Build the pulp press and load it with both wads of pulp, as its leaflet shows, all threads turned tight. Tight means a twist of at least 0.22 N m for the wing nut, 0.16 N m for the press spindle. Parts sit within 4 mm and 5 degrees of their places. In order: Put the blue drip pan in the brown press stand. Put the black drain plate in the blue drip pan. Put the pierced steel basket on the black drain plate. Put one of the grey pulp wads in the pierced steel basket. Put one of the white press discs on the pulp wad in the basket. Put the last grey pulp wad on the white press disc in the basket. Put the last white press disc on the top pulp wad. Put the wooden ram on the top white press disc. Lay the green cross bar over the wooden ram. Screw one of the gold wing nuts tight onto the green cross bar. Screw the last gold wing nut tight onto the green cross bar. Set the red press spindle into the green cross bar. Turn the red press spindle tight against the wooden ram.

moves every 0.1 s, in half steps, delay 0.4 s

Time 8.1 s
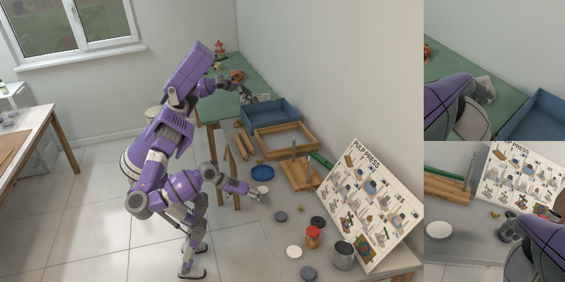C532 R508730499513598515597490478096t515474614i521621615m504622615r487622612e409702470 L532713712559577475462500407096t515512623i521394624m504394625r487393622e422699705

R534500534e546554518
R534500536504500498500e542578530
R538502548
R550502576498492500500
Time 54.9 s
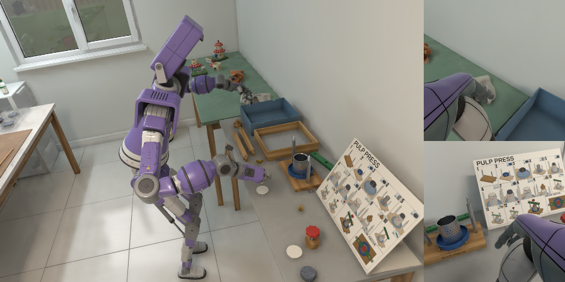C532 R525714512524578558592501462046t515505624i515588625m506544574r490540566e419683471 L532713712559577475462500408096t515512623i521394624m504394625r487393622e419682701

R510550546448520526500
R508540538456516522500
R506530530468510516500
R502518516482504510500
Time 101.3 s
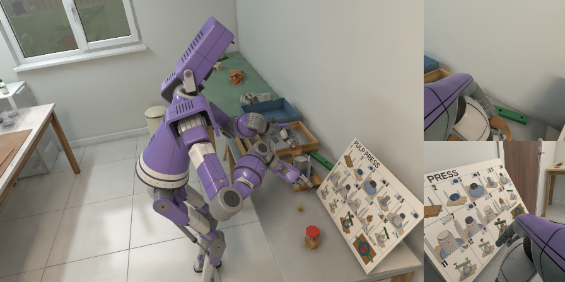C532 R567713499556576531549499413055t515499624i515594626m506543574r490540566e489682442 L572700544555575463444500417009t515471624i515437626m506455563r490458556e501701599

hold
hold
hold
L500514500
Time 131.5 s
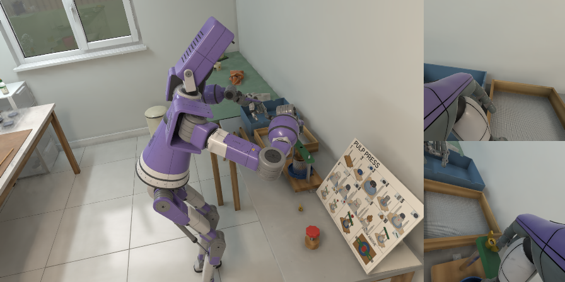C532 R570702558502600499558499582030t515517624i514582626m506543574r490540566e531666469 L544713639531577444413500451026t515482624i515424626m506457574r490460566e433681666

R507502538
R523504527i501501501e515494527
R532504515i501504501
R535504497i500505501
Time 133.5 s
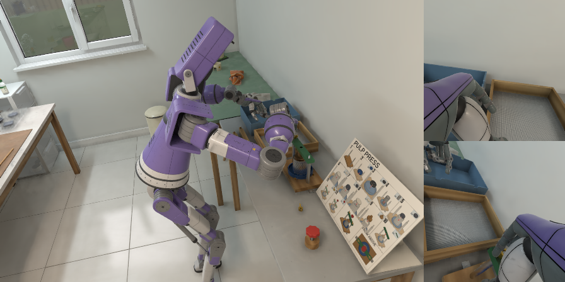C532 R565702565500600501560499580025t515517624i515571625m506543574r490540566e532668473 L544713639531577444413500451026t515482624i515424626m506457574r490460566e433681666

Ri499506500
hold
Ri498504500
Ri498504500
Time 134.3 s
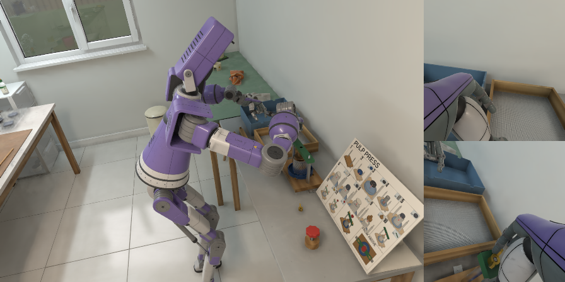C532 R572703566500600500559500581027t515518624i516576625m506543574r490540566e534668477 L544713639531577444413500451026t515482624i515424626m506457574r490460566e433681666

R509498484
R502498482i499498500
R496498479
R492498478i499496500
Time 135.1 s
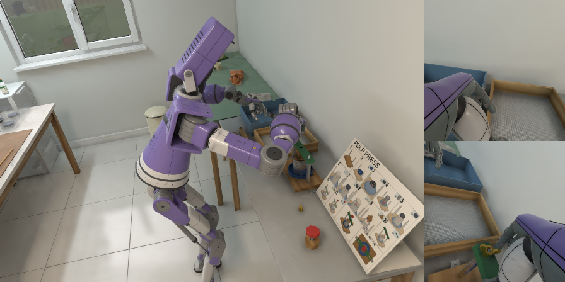C532 R573703562500600501559500581031t515517624i514583626m506543574r490540566e533667473 L544713639531577444413500451026t515482624i515424626m506457574r490460566e433681666

R484500487i502477499
R484500489i503472498
R484500491i504469498
R486500491i505465497
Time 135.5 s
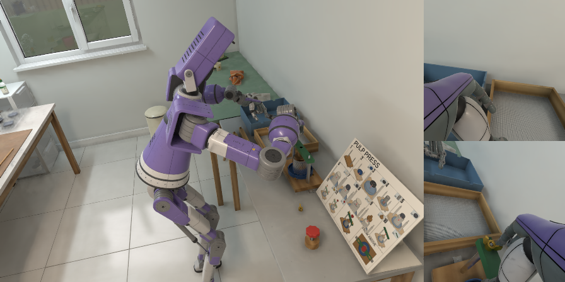C532 R571703559501600501559499580035t515517624i513591625m506543574r490540566e531667470 L544713639531577444413500451026t515482624i515424626m506457574r490460566e433681666

R486500491i506462496
Ri506459494
Ri507457493
Ri507455492
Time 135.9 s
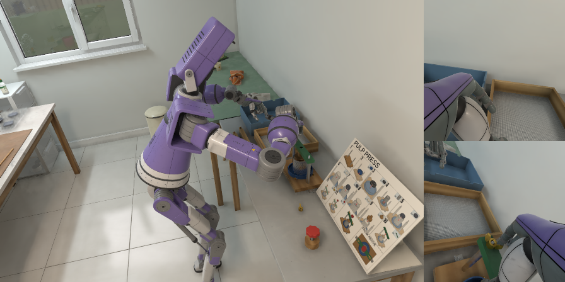C532 R570703558501600501560499580036t515517624i512593625m506543574r490540566e530667468 L544713639531577444413500451026t515482624i515424626m506457574r490460566e433681666

Ri507455491
hold
Ri505455491
hold
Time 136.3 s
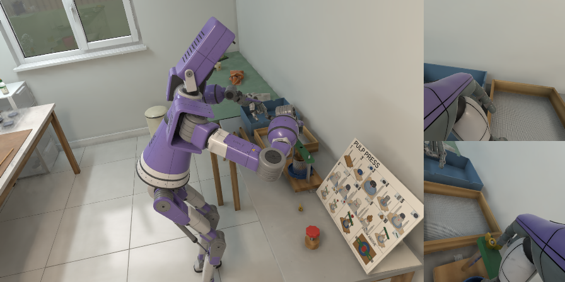C532 R570703558501600501560499580035t515517624i513591625m506543574r490540566e530667468 L545713639531577444413500451026t515482624i515424626m506457574r490460566e433681666

hold
hold
hold
hold
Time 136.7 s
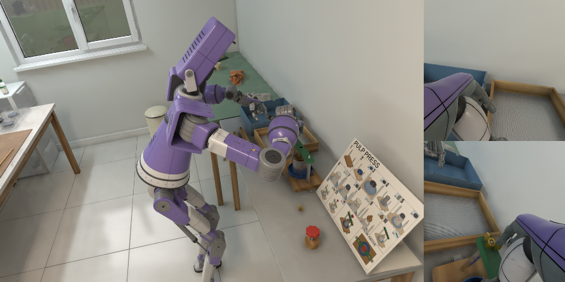C532 R571703558501600501561499580034t515517624i514590625m506543574r490540566e530667468 L545713639531577444413500451026t515482624i515424626m506457574r490460566e433681666

hold
R506492509500498500500
R526482524502502500500
R519456506506512499500i505462491
R503432474511524498500
R490450439519542498500i502487495
R491482423527556499500i497519506
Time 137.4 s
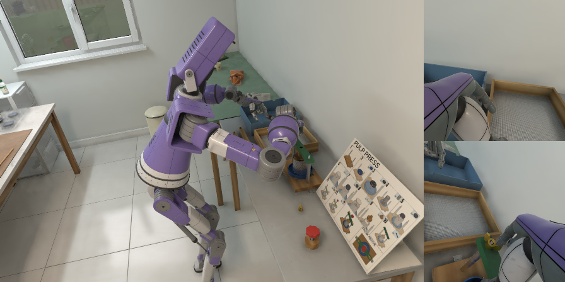C532 R572702559501600501560499580031t515517624i514584625m506543574r490540566e531667470 L544713639531577444413500451026t515482624i515424626m506457574r490460566e433681666

R493502415529564500500i496526508e435510416
R491506413529566498500i497523506e434506423
R488510416529566498500e434506434
R490516420529566500500
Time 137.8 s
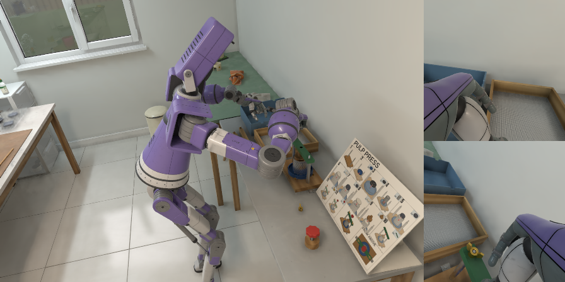C532 R574693556502600508573493567013t515518624i519547617m506543574r490540566e530664467 L544713638531577444413500451026t515482624i515424626m506457574r490460566e433681666

R491520421529568500500
R491528423529566500500
R491534425529566500500
R490540429529566500500
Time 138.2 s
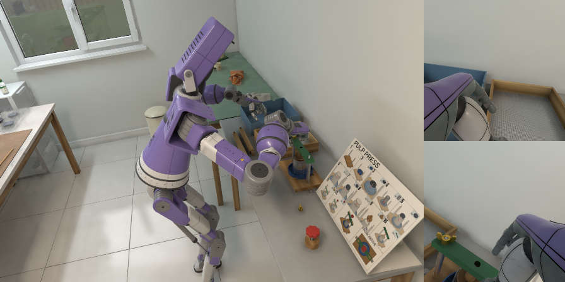C532 R572694539511596526595482525026t515517624i515575625m506543574r490540566e516667450 L544713639531577444413500451026t515482624i515424626m506457574r490460566e433681666

R490544431529568500500
R490548429529568500500e473516493
R491548433527566499500e478516496
R491548435525564499500e484520501
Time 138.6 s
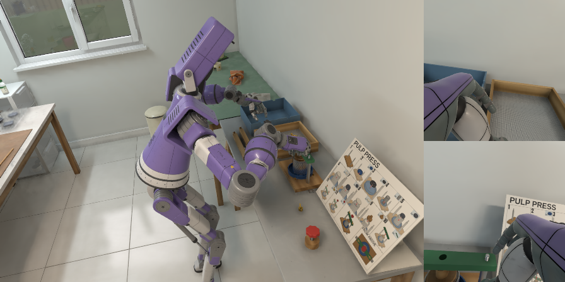C532 R571698523527589536595482474027t515517624i515576625m506543574r490540566e504668442 L544713639531577444413500451026t515482624i515424626m506457574r490460566e433681666

R494536450521550498500
R495528464515536499500
R498514481508520500500
hold
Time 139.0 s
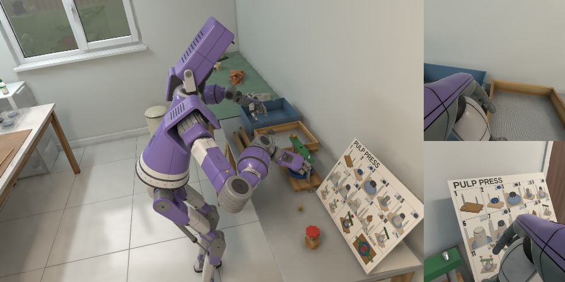C532 R569707508546581537571491430027t515517624i515576625m506543574r490540566e497671440 L544713639531577444413500451026t515482624i515424626m506457574r490460566e433681666

hold
hold
B496501500
B484501500
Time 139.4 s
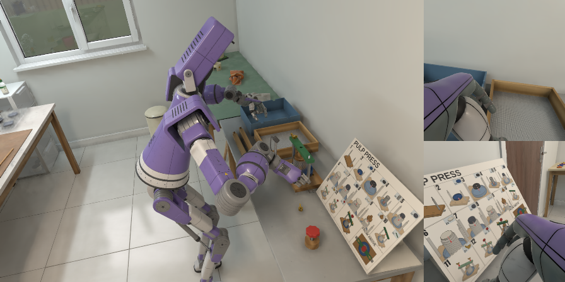C532 R568713500556576532549500413027t515517624i515576625m506543574r490540566e495674440 L544713639531577444413500451026t515482624i515424626m506457574r490460566e433681666

B468501500
B453501500
B446502500
B446502500
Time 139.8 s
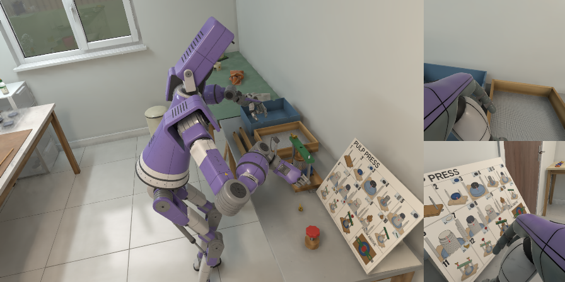C532 R568713500556577532549500413027t515517624i515576625m506543574r490540566e495674440 L544713639531577444413500451026t515482624i515424626m506457574r490460566e433681666

B455502500
B469501500
B486500500
hold
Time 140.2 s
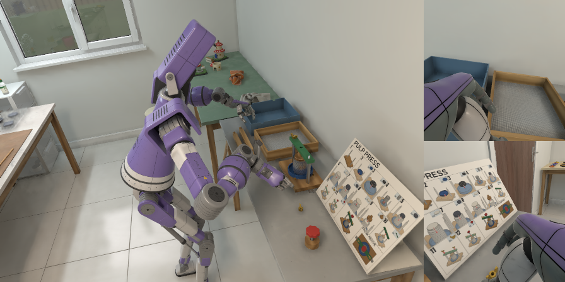C532 R548713497556576532549500413027t515517624i515576625m506543574r490540566e478674438 L523713636531577444413500451026t515482624i515424626m506457574r490460566e416681664

hold
hold
hold
hold
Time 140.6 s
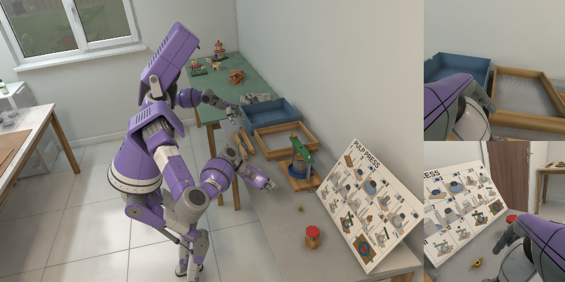C532 R536713496556576532549500413027t515517624i515576625m506543574r490540566e464674436 L512712634531577444413500451026t515482624i515424626m506457574r490460566e401681662

hold
hold
R513508496493488505500t500505500i500496500
R528518493484474511500t500508499i500493499m500500499r500500499
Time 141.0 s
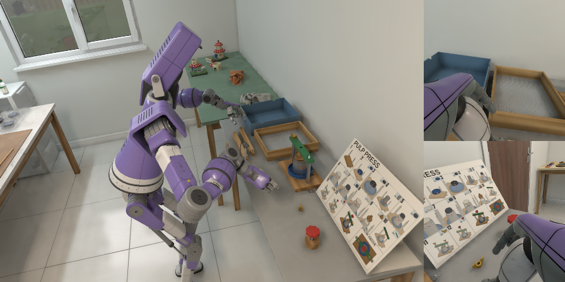C532 R537713496556576532549500413027t515517624i515576625m506543574r490540566e464674436 L513713635531577444413500451026t515482624i515424626m506457574r490460566e402681662

R543528488474460515500t500502500i500499500m500501500r500500501
R551532488468450518500t500504499i500496499r499500500
R556534487465446520500t501513497i501487497m500500498r500500498
R558536487465444522500t500501500i500498500m500500501r500500499
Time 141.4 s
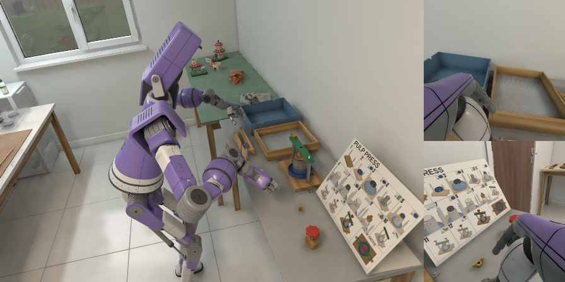C532 R539714495553579532554498416024t515520624i515574625m506543574r490540566e464674436 L513713635531577444413500451026t515482624i515424626m506457574r490460566e402681662

R558536487465444522500t501507499i501493499m500500498r500500498
R557536489465444522500t499492502i499508502m500500502r500500502
R555536491467446520500
R551534492468450518500
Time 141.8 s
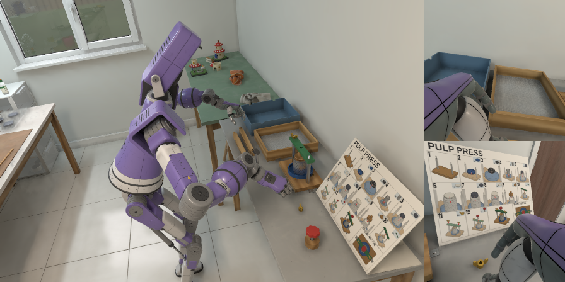C532 R548722493530591527580491441010t515529622i516564623m506544573r490540565e466670435 L513713635531577444413500451026t515482624i515424626m506457574r490460566e402681662

R542528494473458515500e539498528
R529520496482470511500
R515508497491486504500
hold
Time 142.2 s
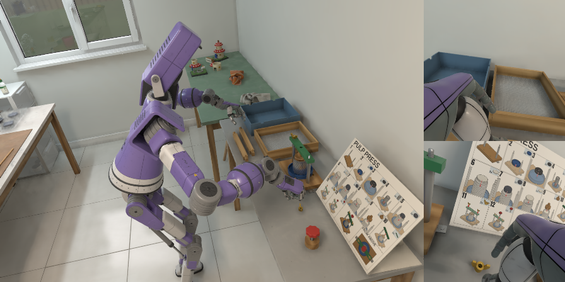C532 R559730490507599511598495479018t515524624i515570625m507544574r490540566e474671440 L513713635531577444413500451026t515482624i515424626m506457574r490460566e402681662

hold
R500500500500500500500
hold
R502516502
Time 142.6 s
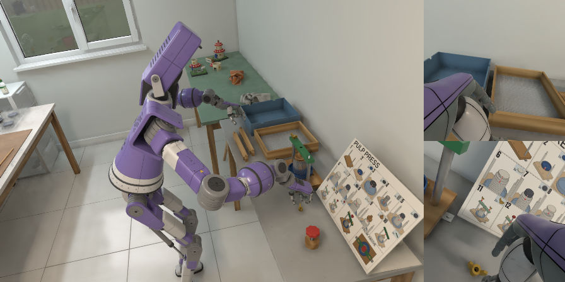C532 R564733489500600500600500497020t514522624i515571625m507544575r490540566e480671444 L513713635531577444413500451026t515482624i515424626m506457574r490460566e402681662

R502542509500498500500
R502558511
R502552511
R501532506
R499514504
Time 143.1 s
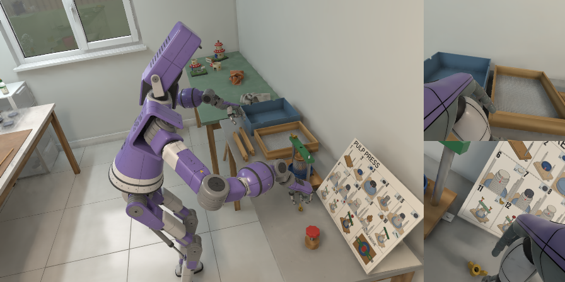C532 R564734489500600500600500497020t514522624i515571625m507544575r490540566e480671445 L513713635531577444413500451026t515482624i515424626m506457574r490460566e402681662

hold
hold
Rt501503500i500498500
Rt501505500i500495500
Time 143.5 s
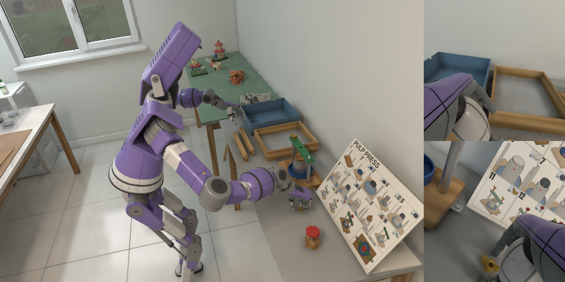C532 R565744491500600500600500498020t514522624i515571625m507544575r490540566e481676448 L513713635531577444413500451026t515482624i515424626m506457574r490460566e402681662

Rt500505500
Rt500504500i500495500
Rt500504500i500494500
Rt500504500i500494500
Rt500504500i501493500
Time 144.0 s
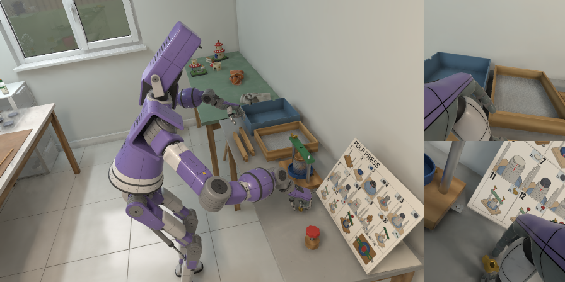C532 R565744491500600500600500498016t515525624i515570626m507544575r490540566e481676448 L513713635531577444413500451026t515482624i515424626m506457574r490460566e402681662

Rt500504500i501493499
Rt500504500i501492499
Rt500499500i500497499
Rt500504498i501493498m500500499r500500499
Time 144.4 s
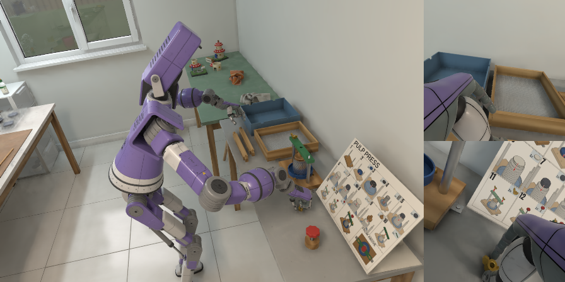C532 R565744491500600500600500498009t515530624i515565626m507544575r490540566e481676448 L513713635531577444413500451026t515482624i515424626m506457574r490460566e402681662

Rt500507497i501491497m500500497r500500497
Ri501492498
Rm500500497r500500497
Rt501507499m500500497r500500497
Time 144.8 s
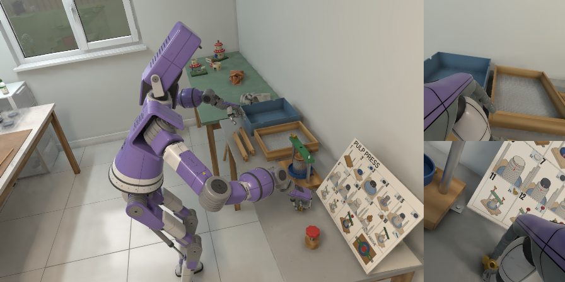C532 R565744491500600500600500498007t515531625i515562626m507544575r490540566e481676448 L513713635531577444413500451026t515482624i515424626m506457574r490460566e402681662

Rm500500497
Rm500500497r500500497
R500498500
R500474500m500500497r500501497
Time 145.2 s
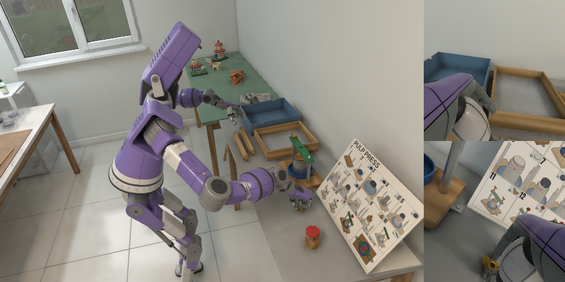C532 R565744491500600500600500498005t515532624i515561626m507544571r490540563e481676448 L513713635531577444413500451026t515482624i515424626m506457574r490460566e402681662

R503444505
R509416516500496500500
R513406529500494500500t501506498i501494498m500500498r500501499e521464498
R519400538500492500500t501505499i501495499m500500499r500501500
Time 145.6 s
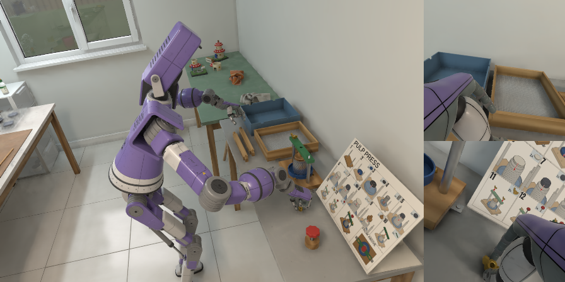C532 R565744491500600500600500498005t515532624i515561626m507544568r490541560e481676448 L513713635531577444413500451026t515482624i515424626m506457574r490460566e402681662

R520396543500490500500t501504499m500500501r500500501
R520398545500490502500t500505499
R521398547500490502500
R527402557500490500500t500504499i500496499r500500501
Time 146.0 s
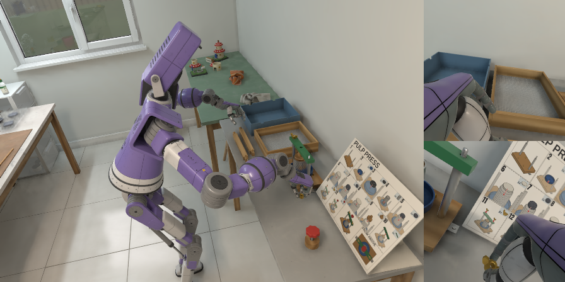C532 R567727495500600500600500500006t515532624i515560626m507544566r490542558e483671447 L513713635531577444413500451026t515482624i515424626m506457574r490460566e402681662

R530416565500490500500
R537442581500490500500m500500501r500500501e552478564
R541470588500490500500i501495498
R537492579500492500500
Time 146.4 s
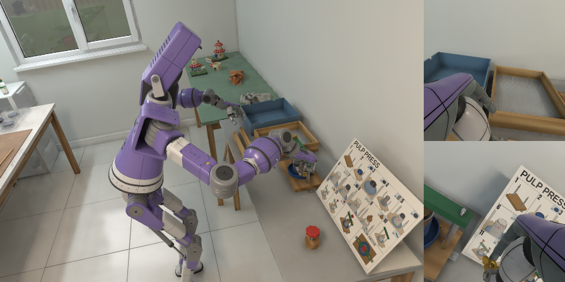C532 R571705505500600500600500508006t515532624i516561626m507544567r490542559e490665451 L513713635531577444413500451026t515482624i515424626m506457574r490460566e402681662

R525498556500494500500
R514500531
hold
hold
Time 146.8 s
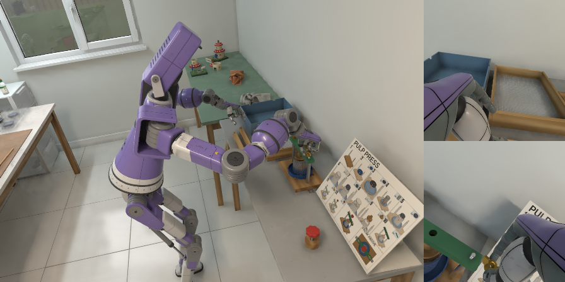C532 R579695521500600500599500515006t515531624i516561626m507544568r490542560e501661464 L513713635531577444413500451026t515482624i515424626m506457574r490460566e402681662

hold
hold
hold
R502500498
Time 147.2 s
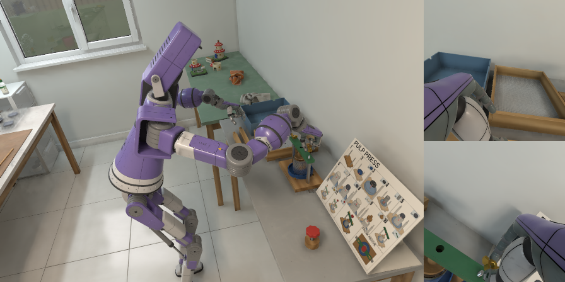C532 R582695527499600500599501517006t515531624i516561625m507544568r490542560e504660471 L513713635531577444413500451026t515482624i515424626m506457574r490460566e402681662

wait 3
R500520502
R498538502
R498540502t501505498i500496499
R500528500500504498500
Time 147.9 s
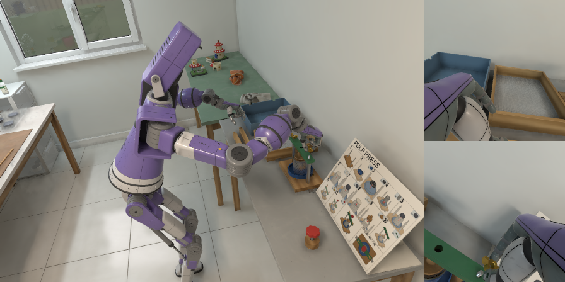C532 R582695527500600500599500517006t515531624i516561625m507544568r490542560e504660471 L513713635531577444413500451026t515482624i515424626m506457574r490460566e402681662

R500516500500522498500
R500506500500540500500
R500500500500550500500
R500500500500554500500e514494533
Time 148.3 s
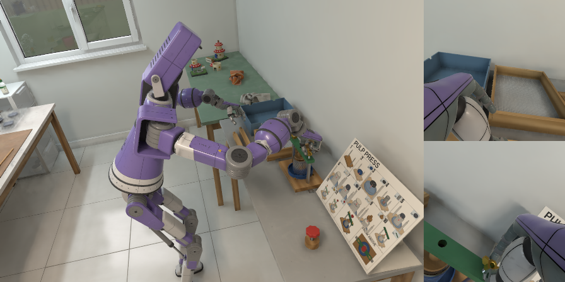C532 R582700527500600500599500517006t515531624i516561625m507544568r490542560e504663471 L513713635531577444413500451026t515482624i515424626m506457574r490460566e402681662

R500500498500552500500
R500500498500550500500
R500500500498532500500
hold
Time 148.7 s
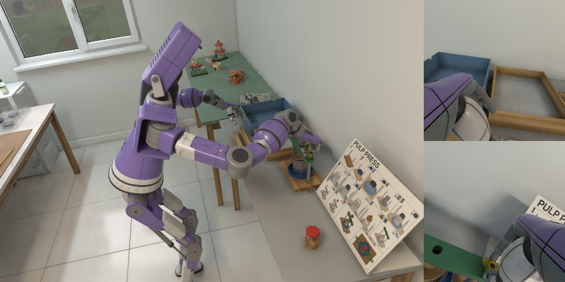C532 R582702527500600500600500493006t515531624i516560625m507544568r490542560e504665475 L513713635531577444413500451026t515482624i515424626m506457574r490460566e402681662

hold
hold
R498500502500500502500t501502500i500499500
R495500503t499500500i500499500
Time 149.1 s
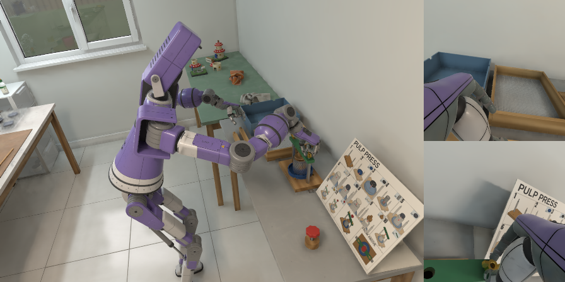C532 R582702527501600500592500461005t515532623i516560625m507544568r490542560e507664481 L513713635531577444413500451026t515482624i515424626m506457574r490460566e402681662

R495498503t500499500i500501500
R493498503t500497500i500501499
R493498503t500497500i500501499
R493498503t500496500i500501499
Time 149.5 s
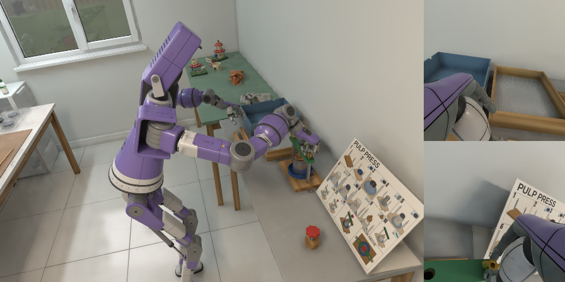C532 R581702527500600500592500460005t515532624i515561626m507544568r490542560e507664482 L513713635531577444413500451026t515482624i515424626m506457574r490460566e402681662

R493498505t500491500i500508499m500500502r500499502
R491498502t501488501i500512499r500499504
R481498492t501491501i500512499r500499505
R471498482500504500500i500506500m499500504
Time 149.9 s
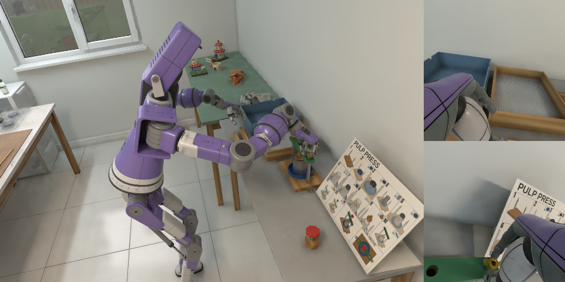C532 R580702527500600500592500460010t514529624i515566626m507544568r490542560e507664482 L513713635531577444413500451026t515482624i515424626m506457574r490460566e402681662

R466500487i500500501m499499504r500500502
R465502499500504500500i500497501r500500501
R468502516500504500500i500495500m500500502
R476502528500504500500i500493500
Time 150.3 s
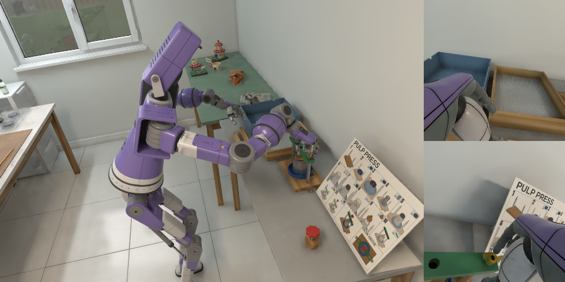C532 R577702527500600500592500460028t515519624i515578625m507544570r490540564e506664480 L513713635531577444413500451026t515482624i515424626m506457574r490460566e402681662

R491500537500504502500i500492500
R504500542500504502500i501491500
R519500538502504500500i501492499e514488540
R529500530i502493499
